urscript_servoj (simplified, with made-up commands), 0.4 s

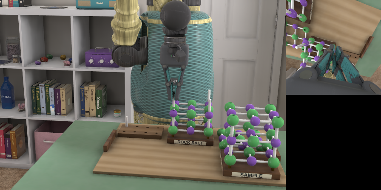R joints 154 -1 19 100 -8 -55 30, 712 -43 176, 0 0 -100, -12 -99 0, 7. Torso joints 457. Camera 1872 -120 490, -96 -1 -27, -2 100 1
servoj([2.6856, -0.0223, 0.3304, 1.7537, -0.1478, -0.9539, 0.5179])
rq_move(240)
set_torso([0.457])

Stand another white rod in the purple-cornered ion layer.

servoj([2.6812, -0.0238, 0.3288, 1.7608, -0.1488, -0.9425, 0.5185])
rq_move(255)
